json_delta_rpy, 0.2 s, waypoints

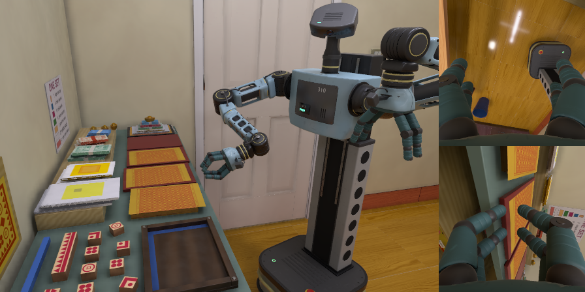R 539 -98 -3, 87 -30 -40, 38 -13 92, 14, tips 19 -15 131, 19 15 131, -19 15 131, -19 -15 131. L 367 436 235, 0 0 -100, 0 -100 0, 112, tips 19 66 131, 19 -66 131, -19 -66 131, -19 66 131. Base. Camera 1050 810 472, -50 -80 -34, -85 53 1

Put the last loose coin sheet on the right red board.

{"right": {"position": {"x": 19.6, "y": 69.0, "z": -2.6}, "rotation": {"roll": 0.2, "pitch": 0.1, "yaw": 0.5}, "thumb": {"thumb_x": 0.0, "thumb_y": -0.3, "thumb_z": 0.2}, "index": {"index_x": 0.0, "index_y": 0.3, "index_z": 0.1}, "middle": {"middle_x": 0.0, "middle_y": 1.0, "middle_z": -0.2}, "ring": {"ring_x": 0.0, "ring_y": 0.0, "ring_z": -0.2}}, "left": {"rotation": {"roll": -0.1, "pitch": 0.0, "yaw": 0.0}}, "base": {"forward": 0.1, "left": -0.2, "turn_left": 0.0}}
